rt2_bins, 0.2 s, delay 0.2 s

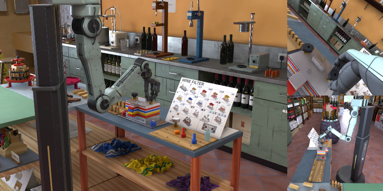R 399 356 161, 1 3 -100, 55 84 4, 40, tips 18 26 149, 31 84 149, 8 85 150, -13 52 67. Base. Camera 353 -1784 763, 0 96 -27, 100 0 -1

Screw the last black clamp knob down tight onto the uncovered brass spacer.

0 128 143 128 128 128 129 140 129 124 128 128 132 129 128 132 128 128 128 132 128 128 128
